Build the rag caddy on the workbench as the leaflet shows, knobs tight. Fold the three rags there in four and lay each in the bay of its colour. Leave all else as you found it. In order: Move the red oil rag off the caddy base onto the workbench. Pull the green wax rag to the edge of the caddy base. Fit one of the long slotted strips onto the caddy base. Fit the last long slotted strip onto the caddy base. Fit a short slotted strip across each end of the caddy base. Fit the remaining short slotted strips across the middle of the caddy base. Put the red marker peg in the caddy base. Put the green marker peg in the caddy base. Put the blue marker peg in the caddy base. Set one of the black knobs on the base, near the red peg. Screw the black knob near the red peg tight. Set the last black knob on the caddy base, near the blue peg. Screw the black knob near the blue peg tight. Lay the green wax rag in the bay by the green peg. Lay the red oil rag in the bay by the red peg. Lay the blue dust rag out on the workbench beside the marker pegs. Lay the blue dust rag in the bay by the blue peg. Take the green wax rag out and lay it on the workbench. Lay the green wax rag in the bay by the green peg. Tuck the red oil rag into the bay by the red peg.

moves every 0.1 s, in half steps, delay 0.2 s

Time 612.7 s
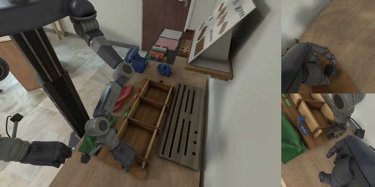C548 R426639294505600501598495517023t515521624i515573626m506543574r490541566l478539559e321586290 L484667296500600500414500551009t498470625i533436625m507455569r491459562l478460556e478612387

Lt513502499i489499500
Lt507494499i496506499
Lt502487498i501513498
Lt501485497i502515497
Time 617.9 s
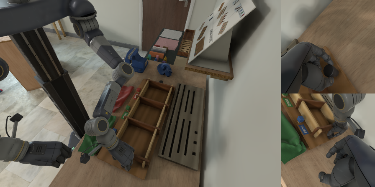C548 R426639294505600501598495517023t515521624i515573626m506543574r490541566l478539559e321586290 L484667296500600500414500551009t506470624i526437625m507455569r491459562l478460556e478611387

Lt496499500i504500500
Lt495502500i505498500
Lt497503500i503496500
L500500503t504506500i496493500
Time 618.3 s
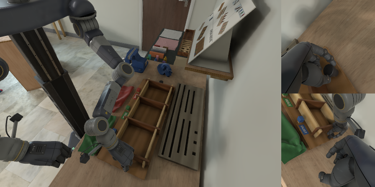C548 R426639294505600501598495517023t515521624i515573626m506543574r490541566l478539559e321586290 L484667296500600500414500551005t500468625i531440625m507455569r491459562l478460556e478611387

Lt513508500i488491500
Lt517508499i483493500
Lt514504499i487498500
Lt507496499i494505499
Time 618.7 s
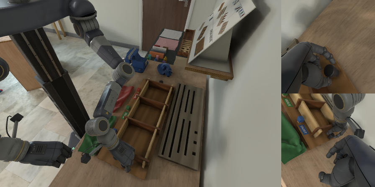C548 R426639294505600501598495517023t515521624i515573626m506543574r490541566l478539559e321586290 L484667296500600500414500551016t507474625i524431625m507455569r491459562l478460556e478612387

Lt503488498i500512498
Lt501485497i502515497
Lt497487497i502514497
Lt497487497i503513497
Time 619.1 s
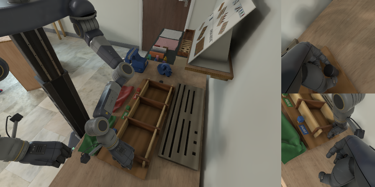C548 R426639294505600501598495517023t515521624i515573626m506543574r490541566l478539559e321586290 L484667296500600500414500551014t517474624i515433625m507455569r491459562l478460556e478612387

Lt496486497i504513496
Lt496485497i505514496
Lt496484497i505514496
Lt497483497i504515496
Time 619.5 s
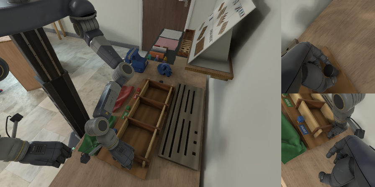C548 R426639294505600501598495517023t515521624i515573626m506543574r490541566l478539559e321586290 L484667296500600500414500551013t513473624i518434625m507455569r491459562l478460556e478612387

Lt498483497i502515496
Lt500483498i500516496
Lt502483498
Lt496498500i503501500
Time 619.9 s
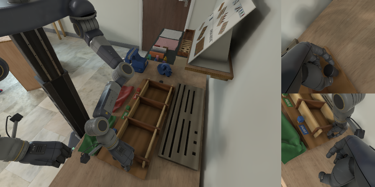C548 R426639294505600501598495517023t515521624i515573626m506543574r490541566l478539559e321586290 L484667296500600500414500551008t504469624i527438625m507455569r491459562l478460556e478612387

Lt495501500i504498500
Lt496502500i504497500
Lt502505500i499494500
Lt510508500i491492500
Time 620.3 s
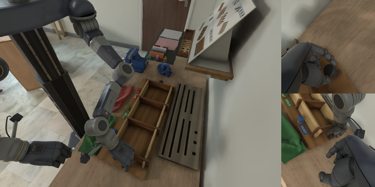C548 R426639294505600501598495517023t515521624i515573626m506543574r490541566l478539559e321586290 L484667296500600500414500551006t498468625i532439625m507455569r491459562l478460556e478612387

Lt516509500i484492500
Lt516506499i485495500
Lt510499499i491502499
Lt504491498i498510498
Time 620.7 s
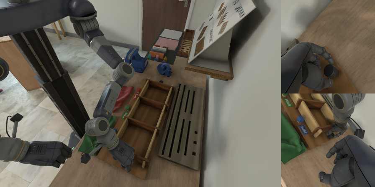C548 R426639294505600501598495517023t515521624i515573626m506543574r490541566l478539559e321586290 L484667296500600500414500551019t510476625i520429625m507455569r491459562l478460556e478612387

Lt501485497i501515497
Lt497486497i502514497
hold
Lt496487497i503513497
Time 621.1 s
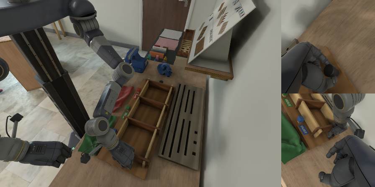C548 R426639294505600501598495517023t515521624i515573626m506543574r490541566l478539559e321586290 L484667296500600500414500551013t517473624i515434625m507455569r491459562l478460556e478612387

Lt497486497i505514496
Lt496485497i506514496
Lt496484497i505515496
Lt497483497i503515496
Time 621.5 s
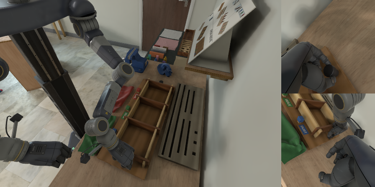C548 R426639294505600501598495517023t515521624i515573626m506543574r490541566l478539559e321586290 L484667296500600500414500551013t512473624i519434625m507455569r491459562l478460556e478612387

Lt499482497i501515496
Lt501483498i500515496
Lt496496500i504503500
Lt496500500i504499500
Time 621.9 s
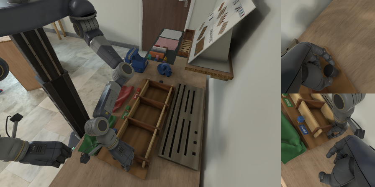C548 R426639294505600501598495517023t515521624i515573626m506543574r490541566l478539559e321586290 L484667296500600500414500551007t503469624i528438625m507455569r491459562l478460556e478612387

Lt496502500i504497500
Lt499503500i501496500
Lt506507500i494493500
Lt514509500i486492500
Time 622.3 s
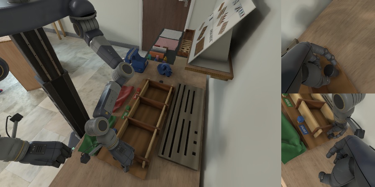C548 R426639294505600501598495517023t515521624i515573626m506543574r490541566l478539559e321586290 L484667296500600500414500551007t497469624i533438625m507455569r491459562l478460556e478612387

Lt517507500i483494500
Lt513502500i489499500
Lt506494499i496506499
Lt502487498i501513498
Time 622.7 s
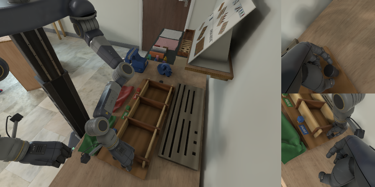C548 R426639294505600501598495517023t515521624i515573626m506543574r490541566l478539559e321586290 L484667296500600500414500551020t514477625i517429625m507455569r491459562l478460556e478612387

Lt501485497i502515497
Lt497487497
Li502513497
Lt496486496i504513496
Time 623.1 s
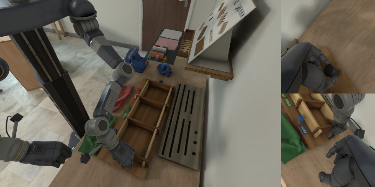C548 R426639294505600501598495517023t515521624i515573626m506543574r490541566l478539559e321586290 L484667296500600500414500551013t517473624i516434625m507455569r491459562l478460556e478612387

Lt496485497i505514496
Lt495484497i505514496
Lt496483497i504515496
Lt498482497i503516496
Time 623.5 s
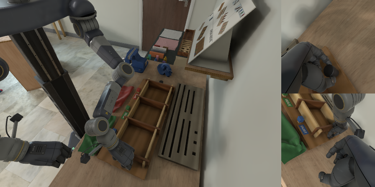C548 R426639294505600501598495517023t515521624i515573626m506543574r490541566l478539559e321586290 L484667296500600500414500551013t511473624i521435625m507455569r491459562l478460556e478612387

Lt500482498
Li497514496
Lt496498500i503500500
Lt495501500i505498500
